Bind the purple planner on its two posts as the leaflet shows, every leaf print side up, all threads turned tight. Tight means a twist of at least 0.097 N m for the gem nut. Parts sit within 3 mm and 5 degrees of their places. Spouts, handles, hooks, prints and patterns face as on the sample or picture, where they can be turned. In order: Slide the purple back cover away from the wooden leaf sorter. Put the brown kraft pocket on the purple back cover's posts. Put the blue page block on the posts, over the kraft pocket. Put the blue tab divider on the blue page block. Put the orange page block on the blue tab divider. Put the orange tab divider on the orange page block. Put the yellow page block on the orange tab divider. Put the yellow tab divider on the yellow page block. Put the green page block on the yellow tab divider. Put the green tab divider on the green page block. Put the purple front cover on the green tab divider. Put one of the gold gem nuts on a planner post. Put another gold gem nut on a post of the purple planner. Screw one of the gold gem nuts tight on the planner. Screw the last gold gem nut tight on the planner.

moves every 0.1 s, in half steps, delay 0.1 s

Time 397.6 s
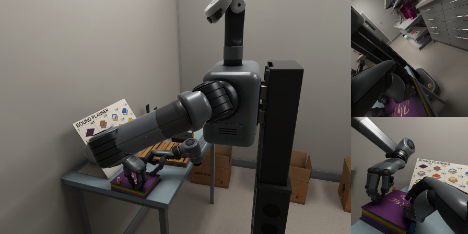C520 R459643474440573466420449532019t517529623i525565625m506565625r487540566e559605552 L450645450500600501415500552006t517466623i524443625m506443624r487458557e451568387

L496502502500604502500
L496502502500606502500
Rt492479501 L496502502500606500500
L494502501500606500500
L494502501500606500500
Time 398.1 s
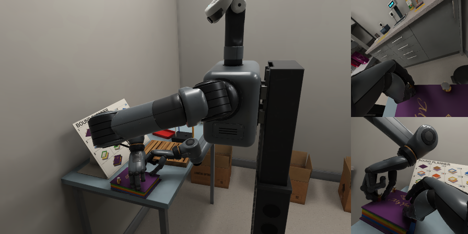C520 R459643474440573466420449532018t517530624i525565625m506565625r487540566e559605552 L449645450500600500497500600006t517465623i524442625m506443624r486457556e447560399

Rt492478500 L496502502502606500500
L494502501502604500500
L494502501502606502500e497440492
L496500504502606502500t501491497i500504498m500503498
L496500504500604500500t500499500i500499500m500499500
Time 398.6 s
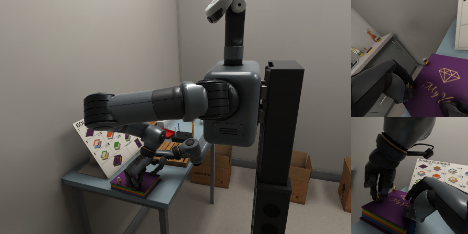C520 R459643474440573467420449532019t517530623i525565625m506565625r487540566e559605552 L449645450500600500583500556006t516466623i524443624m506444624r486457556e445547399

L496500504500594500500t500500499i500498500m500498500
L498500502502572500500t500500499i500498500m500498500
L498502500502546498500t500500499i500497500m500498500
L498502500500520498500t500501500i500497500m500497500
Lt500505500i501492500m500493500r500501504
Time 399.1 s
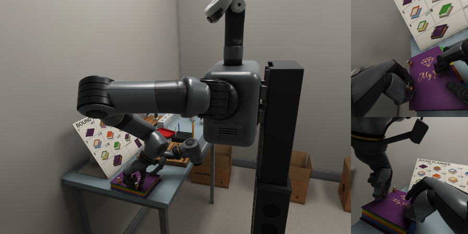C520 R459643474440573467420449532019t517529623i525565625m506565625r487540566e559605552 L449645451500600500600500492013t517469623i525440624m506440624r486457556e447535391

Rt493479501 Lt500506500r500502506
Lr500502508
Lt500500501
L498500500500496500500r500500504
L498502502500478500500
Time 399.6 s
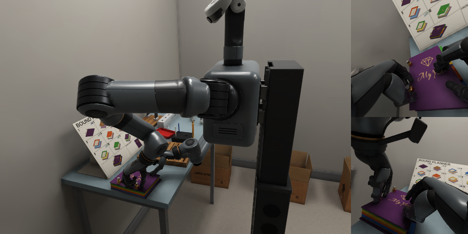C520 R459643474440573467420449532019t517529623i525565625m506565625r487540566e559605552 L449645451500600500600500492025t517474623i525433624m506434624r487460565e447535391

L498502502500454500500t500499500
Rt493480502 L498502502500426500500r500500501
L496502500500404498500
L498502500500394498500
L498502500498392500500
